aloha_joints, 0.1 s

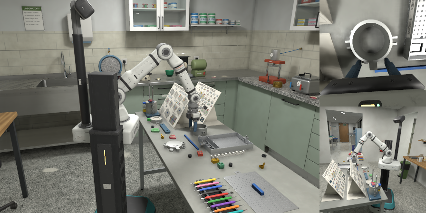R joints 70 45 107 0 28 -2, 242 -487 53, 0 0 -100, -92 -39 0, 69. Torso joints 558. Base. Camera -1371 -449 713, 95 11 -30, 12 -99 0
[1.213, 0.785, 1.861, -0.004, 0.491, -0.041, 0.62, 0.558, 0.000, 0.000, 0.000]

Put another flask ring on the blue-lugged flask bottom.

[1.213, 0.793, 1.860, -0.004, 0.484, -0.040, 0.32, 0.558, 0.000, 0.000, 0.000]
